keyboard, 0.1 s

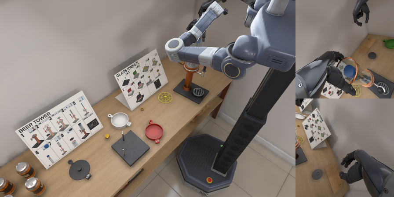R 418 735 1418, 0 100 0, -99 0 17, 20, tips 15 29 124, 24 65 125, 6 65 125, -10 40 66, -21 39 59. L 314 696 1126, 1 100 0, 40 0 -92, 96, tips 15 15 122, 21 -110 121, 4 -109 124, -12 -109 120, -29 -106 101. Base. Camera 1196, 0 76 65, 100 0 0

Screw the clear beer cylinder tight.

R> x1 L> r1 w1 q2 x7 thumb 0 -4 0 index 0 5 2 middle 0 4 0 ring 0 4 0 little 0 3 1
